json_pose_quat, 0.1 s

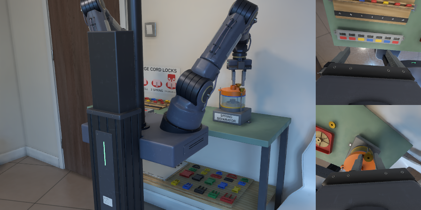R 518 -195 173, 0 0 -100, 60 -80 0, 35. L 332 415 197, 0 0 -100, 0 -100 0, 110. Base. Camera -914 -741 442, 78 57 -24, 58 -81 -2
{"right": {"position": [0.518, -0.195, 0.173], "rotation": [0.000, -0.949, -0.316, 0.000], "gripper": 0.035}, "left": {"position": [0.332, 0.415, 0.197], "rotation": [0.000, 1.000, 0.000, -0.001], "gripper": 0.110}, "base": [0.000, 0.000, 0.000]}

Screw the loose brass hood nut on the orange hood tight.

{"right": {"rotation": [0.000, -0.847, -0.532, 0.000]}}
